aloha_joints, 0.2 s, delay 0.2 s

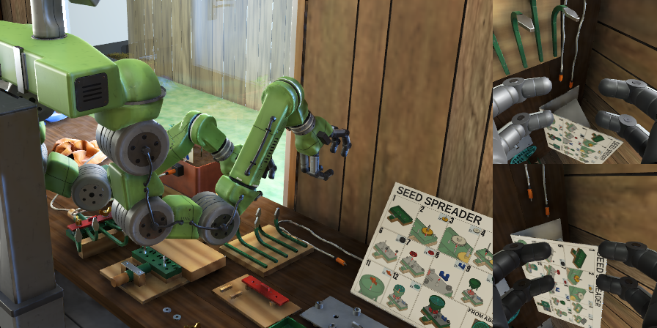R joints 11 5 56 91 123 144 116, 591 -296 1153, 63 -12 -77, 77 -3 64, 41, tips 19 -28 131, 18 29 131, -18 29 131, -18 -29 131. L joints -30 -11 59 76 152 94 -3, 571 -85 1022, 61 -36 -71, 77 5 63, 41, tips 18 28 130, 18 -29 130, -18 -29 130, -18 29 131. Torso joints 728. Base. Camera -620 -1230 1798, 64 66 -40, 72 -69 2
[-0.521, -0.199, 1.028, 1.327, 2.654, 1.643, -0.052, 0.33, 0.018, 0.028, 0.130, 0.018, -0.029, 0.130, -0.018, -0.029, 0.130, -0.018, 0.029, 0.131, 0.193, 0.088, 0.971, 1.580, 2.147, 2.518, 2.030, 0.33, 0.019, -0.028, 0.131, 0.018, 0.029, 0.131, -0.018, 0.029, 0.131, -0.018, -0.029, 0.131, 0.728, 0.000, 0.000, 0.000]

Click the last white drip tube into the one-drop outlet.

[-0.520, -0.206, 1.032, 1.334, 2.653, 1.646, -0.053, 0.33, 0.018, 0.029, 0.130, 0.018, -0.028, 0.130, -0.018, -0.029, 0.130, -0.018, 0.029, 0.131, 0.190, 0.082, 0.978, 1.582, 2.140, 2.524, 2.026, 0.33, 0.019, -0.029, 0.130, 0.018, 0.029, 0.131, -0.018, 0.029, 0.131, -0.018, -0.029, 0.131, 0.728, 0.068, -0.090, 0.003]
